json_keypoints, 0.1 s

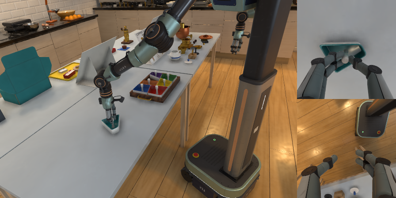R 208 -358 173, 0 0 -100, -7 100 0, 44, tips 0 -31 145, 12 30 147, -12 30 146. L 299 659 58, 1 0 -100, -77 64 -1, 8, tips 0 12 145, 12 -13 146, -12 -12 146. Base. Camera -492 1007 686, 68 -51 -53, -64 -77 -7
{"right": {"points": [208.0, -357.3, 292.9, 210.0, -389.8, 173.0, 205.2, -325.6, 172.8], "thumb": [0.0, -31.2, 145.2], "index": [11.5, 30.3, 146.6], "middle": [-11.5, 30.1, 146.5]}, "left": {"points": [298.1, 658.8, 177.5, 288.1, 667.6, 57.4, 309.5, 649.6, 57.6], "thumb": [0.0, 12.4, 144.9], "index": [11.5, -13.0, 145.6], "middle": [-11.5, -12.2, 146.2]}, "base": [0.0, 0.0, 0.000]}

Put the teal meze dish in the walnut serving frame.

{"right": {"points": [208.1, -357.5, 292.9, 210.1, -390.1, 172.9, 205.3, -325.5, 172.8], "thumb": [0.0, -31.0, 145.1], "index": [11.5, 30.6, 146.6], "middle": [-11.5, 30.4, 146.5]}, "left": {"points": [297.5, 658.9, 184.5, 290.5, 665.2, 64.4, 305.8, 652.3, 64.5], "thumb": [0.0, 1.4, 140.8], "index": [11.5, -6.0, 143.6], "middle": [-11.5, -4.2, 143.9]}, "base": [0.0, 0.1, 0.000]}
